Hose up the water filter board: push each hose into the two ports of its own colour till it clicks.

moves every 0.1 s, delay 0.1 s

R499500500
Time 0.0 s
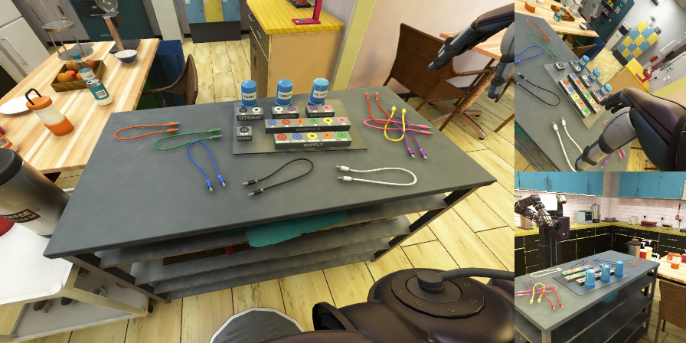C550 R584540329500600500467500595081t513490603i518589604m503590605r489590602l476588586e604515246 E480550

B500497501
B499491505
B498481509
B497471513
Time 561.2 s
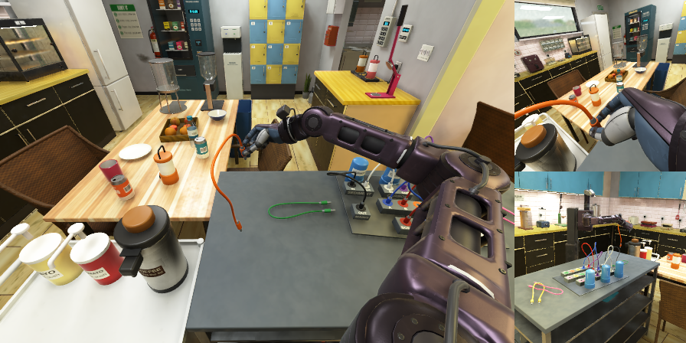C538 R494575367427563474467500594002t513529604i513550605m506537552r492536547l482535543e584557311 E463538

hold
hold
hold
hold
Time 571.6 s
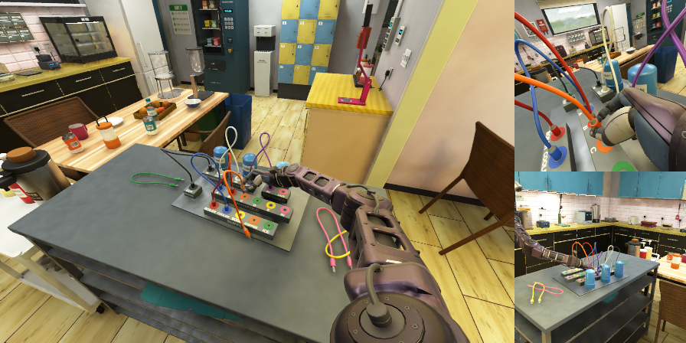C538 R490629388422556471465500594002t512530604i513550605m506537552r492536547l482535543e559587321 E463538

hold
hold
hold
hold
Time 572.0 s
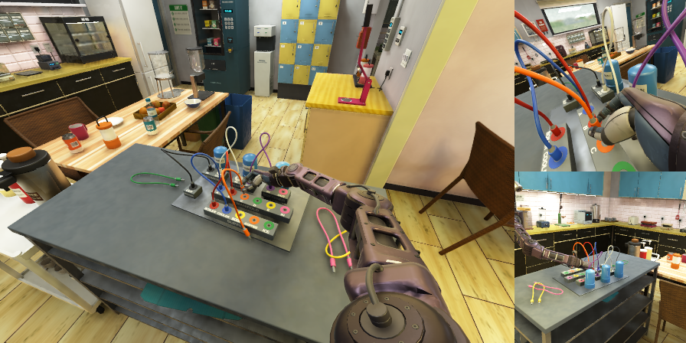C538 R490629388422556471465500594002t514529605i513551606m506537552r492536547l482535543e559587321 E463538

hold
R500500499
R500502499501500500500
R500504498502500500500t501513495
R500506498502500499500
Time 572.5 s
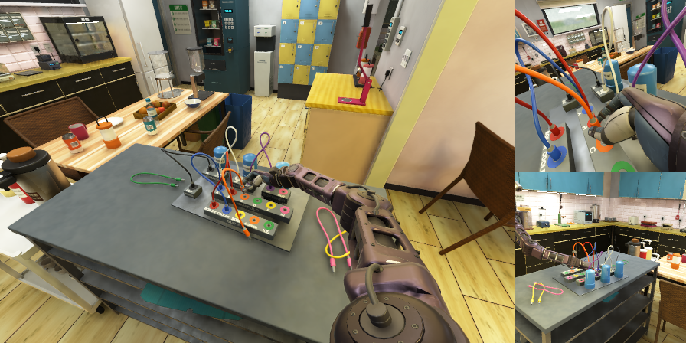C538 R491630388422556472465499594002t514529605i513551606m506537552r492536547l482535543e559588321 E463538

R500506498502500499500
R500504499502500500500
R500503499502500500500
R500502499
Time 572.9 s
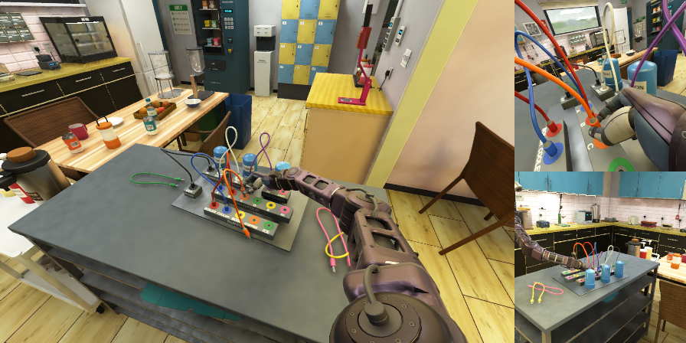C538 R491632388423558473465497594002t514529604i513551606m506537552r492536547l482535543e559589320 E463538

R501502499
R501503499500500499500
R501502499502501495500
R500500499504501491500
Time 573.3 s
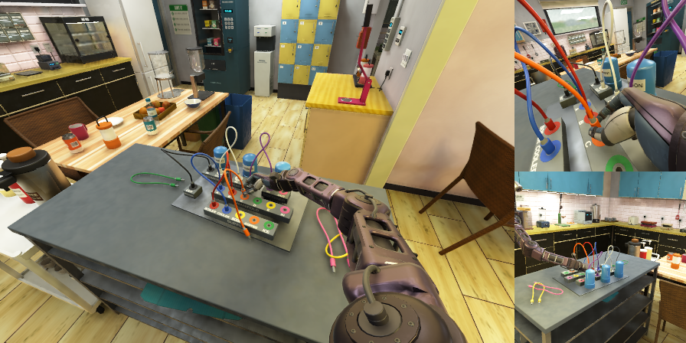C538 R491634388424559474465497594002t514529604i513551606m506537552r492536547l482535543e558590320 E463538

R501499499504500489500
R501500499504500489500
R501501499503500493500
R501501499501500497500t500515495i503484494
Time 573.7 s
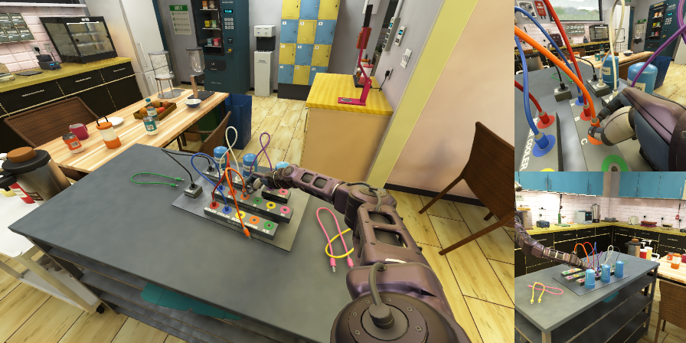C538 R492634389433571478465496594002t515529604i513551606m506537552r492536547l482535543e561585321 E463538

Rt500518493i504481492
Rt500521492i504479491
Rt500523490i501477489
R499499500t501526488i498475487
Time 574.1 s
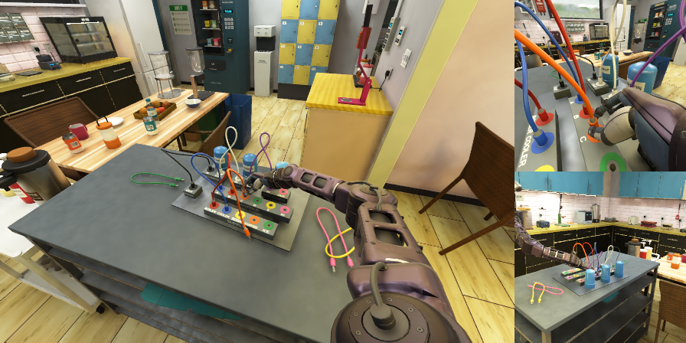C538 R492634389434572478465496594002t514529604i518550606m506537552r492536547l482535543e561584321 E463538

Rt503527487i503474486
R500501500t504529485i505472484
R502502501499500501500t504530485
R502503500
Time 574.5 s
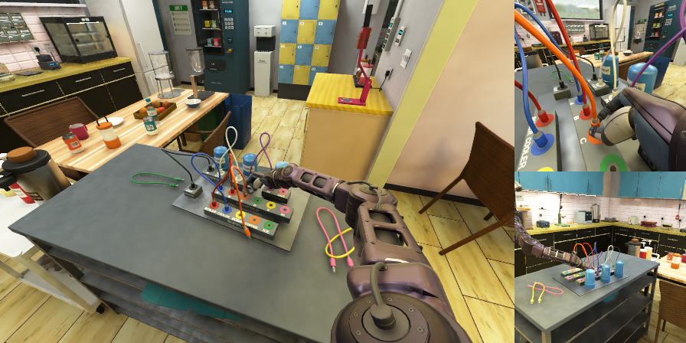C538 R492634389434572478465496594001t514530604i513550605m506537552r492536547l482535543e561584322 E463538

R501506499i506472484
R501508498
R500509498
R500510498
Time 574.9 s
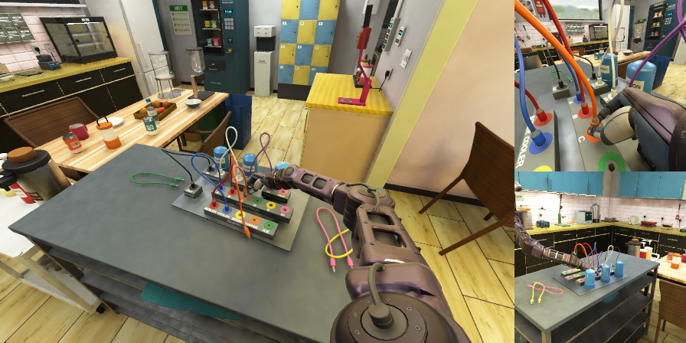C538 R492636389433571478466496594001t516529604i513549605m506537552r492536547l482535543e560586321 E463538

R501510498
R501511497t499530484
R501513497499500499500
R501513497
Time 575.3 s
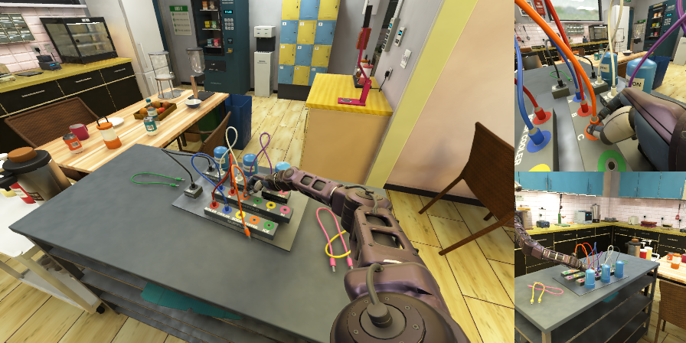C538 R493637390432570479466496594001t518530604i514550605m506537552r492536547l482535543e559587322 E463538

R500512497t499529485i506471484
hold
hold
hold
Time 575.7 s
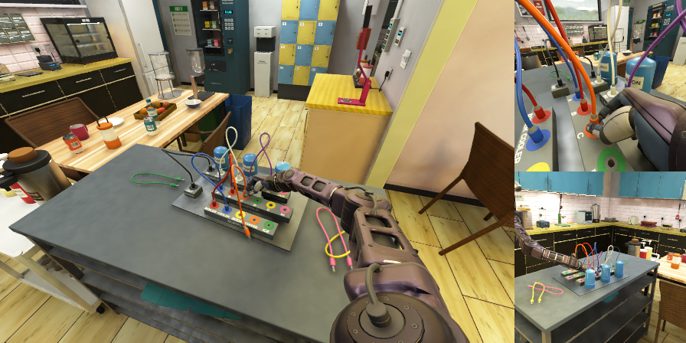C538 R493637390432570479466495594000t521532604i513551605m506537552r492536547l482535543e559588322 E463538

R499504498499500499500t496525487i506473486
R498499499500500500500t497518492i504479491
R498498499t498506498i501493498
Rt500499500i500501500
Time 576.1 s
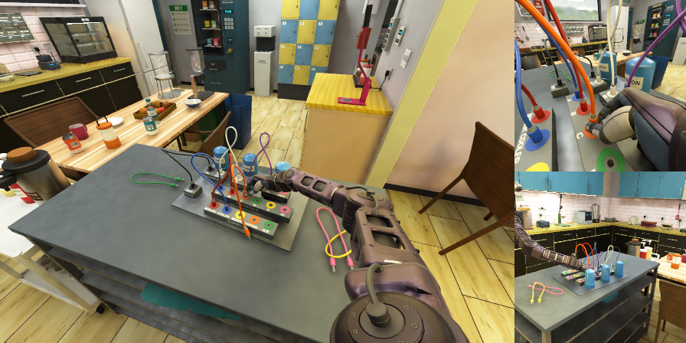C538 R493637389432570479466495594001t521531604i513551605m506537552r492536547l482535543e560587320 E463538

Rt501498500i500503500
Rt500496500i500505500
hold
hold
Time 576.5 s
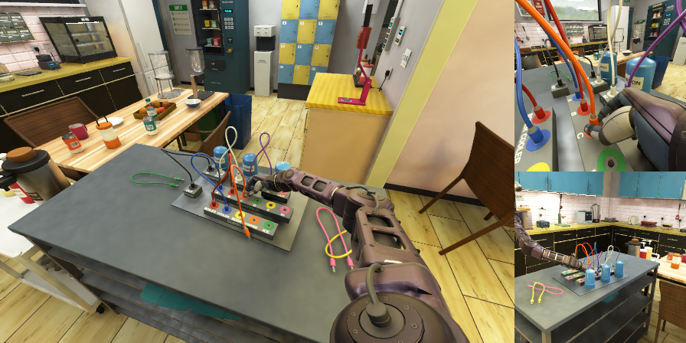C538 R493637389432570479466496594006t522528604i513555605m506537552r492536547l482535543e560587320 E463538

Rt496496500i499500500m500499504r500500503l500500502
Rt494497501m500498506r500499503l500499503
R499494499499500499500t493497501m500498506r500498506l501498505
R498489499498500498500m500500503l500499503
